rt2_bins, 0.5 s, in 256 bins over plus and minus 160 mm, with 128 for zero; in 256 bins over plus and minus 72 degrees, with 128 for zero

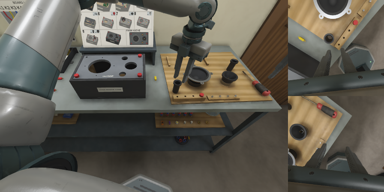R 650 -351 980, 0 0 -100, -70 -72 0, 62. L 575 21 949, -1 0 -100, -41 -91 0, 32. Base. Camera 129 25 1322, 60 22 -77, 34 -94 0

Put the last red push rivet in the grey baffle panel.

0 128 128 128 128 128 128 132 153 48 106 128 128 128 192 128 128 128
